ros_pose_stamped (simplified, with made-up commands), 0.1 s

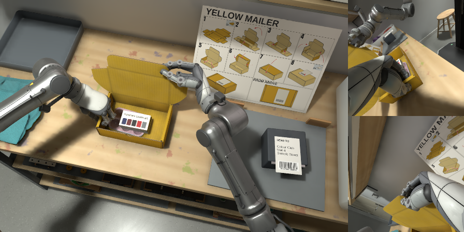R 656 118 228, 2 100 0, 99 -1 -12, 0, tips 18 45 134, 26 59 135, 7 59 135, -11 44 65. L 539 308 55, 0 -1 -100, 1 100 -1, 4, tips 17 -42 133, 25 -62 134, 7 -62 134, -11 -47 60. Base. Camera 166 0 969, 43 8 -90, 22 -98 2
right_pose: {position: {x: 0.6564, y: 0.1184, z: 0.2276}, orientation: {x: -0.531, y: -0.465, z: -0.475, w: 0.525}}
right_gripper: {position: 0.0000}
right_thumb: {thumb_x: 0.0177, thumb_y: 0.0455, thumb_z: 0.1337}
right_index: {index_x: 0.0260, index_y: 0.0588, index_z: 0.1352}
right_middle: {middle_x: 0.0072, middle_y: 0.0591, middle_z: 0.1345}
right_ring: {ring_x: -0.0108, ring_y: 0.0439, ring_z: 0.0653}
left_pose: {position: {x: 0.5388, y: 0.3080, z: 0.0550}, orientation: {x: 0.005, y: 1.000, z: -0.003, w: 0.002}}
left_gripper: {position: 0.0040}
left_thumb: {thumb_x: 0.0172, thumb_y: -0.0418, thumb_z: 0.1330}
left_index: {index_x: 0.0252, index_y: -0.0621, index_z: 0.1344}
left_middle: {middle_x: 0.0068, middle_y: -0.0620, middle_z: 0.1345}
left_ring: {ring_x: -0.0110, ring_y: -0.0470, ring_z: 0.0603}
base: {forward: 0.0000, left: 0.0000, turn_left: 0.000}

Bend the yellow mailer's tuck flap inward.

right_pose: {position: {x: 0.6558, y: 0.1184, z: 0.2282}, orientation: {x: -0.523, y: -0.475, z: -0.480, w: 0.521}}
right_thumb: {thumb_x: 0.0202, thumb_y: 0.0704, thumb_z: 0.1217}
right_index: {index_x: 0.0230, index_y: 0.0468, index_z: 0.1292}
right_middle: {middle_x: 0.0059, middle_y: 0.0476, middle_z: 0.1283}
right_ring: {ring_x: -0.0108, ring_y: 0.0450, ring_z: 0.0622}
left_pose: {position: {x: 0.5387, y: 0.3081, z: 0.0550}, orientation: {x: 0.004, y: 1.000, z: -0.002, w: 0.002}}
left_gripper: {position: 0.0000}
left_thumb: {thumb_x: 0.0187, thumb_y: -0.0648, thumb_z: 0.1230}
left_index: {index_x: 0.0232, index_y: -0.0510, index_z: 0.1301}
left_middle: {middle_x: 0.0059, middle_y: -0.0498, middle_z: 0.1287}
left_ring: {ring_x: -0.0110, ring_y: -0.0464, ring_z: 0.0610}
base: {forward: 0.0000, left: -0.0001, turn_left: 0.000}
